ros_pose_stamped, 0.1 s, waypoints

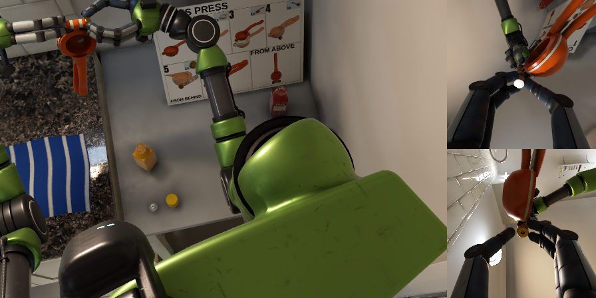R 633 -200 486, 29 92 28, -95 31 -3, 20, tips 0 -19 145, 12 18 146, -12 18 146. L 654 -138 506, -30 -92 -23, 72 -6 -69, 4, tips 0 11 144, 12 -12 145, -12 -8 146. Base. Camera 8 -57 1347, 26 -20 -94, -61 -79 0
right_pose: {position: {x: 0.6331, y: -0.1997, z: 0.4863}, orientation: {x: -0.365, y: 0.479, z: 0.461, w: 0.652}}
right_gripper: {position: 0.0199}
right_thumb: {thumb_x: 0.0000, thumb_y: -0.0192, thumb_z: 0.1454}
right_index: {index_x: 0.0115, index_y: 0.0178, index_z: 0.1462}
right_middle: {middle_x: -0.0115, middle_y: 0.0179, middle_z: 0.1463}
left_pose: {position: {x: 0.6544, y: -0.1377, z: 0.5058}, orientation: {x: 0.409, y: 0.669, z: -0.603, w: 0.143}}
left_gripper: {position: 0.0041}
left_thumb: {thumb_x: 0.0000, thumb_y: 0.0111, thumb_z: 0.1444}
left_index: {index_x: 0.0115, index_y: -0.0124, index_z: 0.1455}
left_middle: {middle_x: -0.0115, middle_y: -0.0077, middle_z: 0.1460}
base: {forward: 0.0000, left: 0.0000, turn_left: 0.000}

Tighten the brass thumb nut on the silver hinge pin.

right_pose: {position: {x: 0.6332, y: -0.1997, z: 0.4860}, orientation: {x: -0.361, y: 0.480, z: 0.461, w: 0.653}}
right_gripper: {position: 0.0205}
right_thumb: {thumb_x: 0.0000, thumb_y: -0.0187, thumb_z: 0.1449}
right_index: {index_x: 0.0115, index_y: 0.0177, index_z: 0.1461}
right_middle: {middle_x: -0.0115, middle_y: 0.0180, middle_z: 0.1462}
left_pose: {position: {x: 0.6542, y: -0.1382, z: 0.5063}, orientation: {x: 0.413, y: 0.667, z: -0.603, w: 0.143}}
left_gripper: {position: 0.0000}
left_thumb: {thumb_x: 0.0000, thumb_y: -0.0075, thumb_z: 0.1347}
left_index: {index_x: 0.0115, index_y: 0.0049, index_z: 0.1372}
left_middle: {middle_x: -0.0115, middle_y: 0.0052, middle_z: 0.1400}
base: {forward: -0.0002, left: 0.0001, turn_left: 0.000}
